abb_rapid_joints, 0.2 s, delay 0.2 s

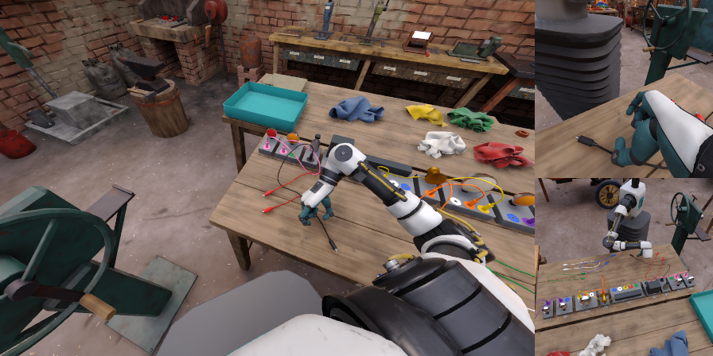R joints 3 57 116 108 -105 -40, 261 -297 853, -53 4 -85, 8 100 0, 27, tips 16 18 106, 16 76 108, 6 44 74, -10 40 66, -22 39 59. Torso joints 297. Base. Camera 99 -36 1390, 57 -27 -77, -39 -92 3
MoveAbsJ [3.4,57.2,115.6,108.2,-105.0,-40.1], vmax, fine, tool0;
g_MoveTo 27.3;
Set_thumb [16.0,17.6,106.3];
Set_index [16.4,76.2,107.7];
Set_middle [6.2,43.5,74.0];
Set_ring [-9.9,40.2,65.7];
Set_little [-21.5,39.2,59.3];
Set_torso [296.6];
Set_base [0.0,0.0,0.0];

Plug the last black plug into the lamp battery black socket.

MoveAbsJ [2.6,58.4,115.7,108.8,-104.0,-40.9], vmax, fine, tool0;
g_MoveTo 27.7;
Set_thumb [15.9,17.4,106.6];
Set_middle [6.2,43.0,73.7];
Set_ring [-9.9,40.2,65.8];
Set_little [-20.8,39.3,58.7];
Set_base [-18.1,-14.0,-0.1];
